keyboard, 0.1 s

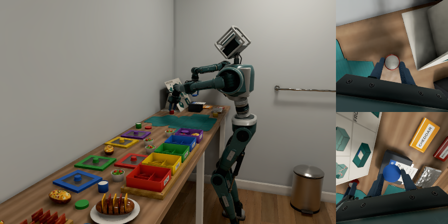R 242 405 2483, 0 100 -1, 97 1 24, 47. L 31 517 2348, -22 94 26, 75 -1 66, 40. Base. Camera 553, 0 23 97, 100 1 0

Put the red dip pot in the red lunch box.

R> x9 L> r8 s3 x1
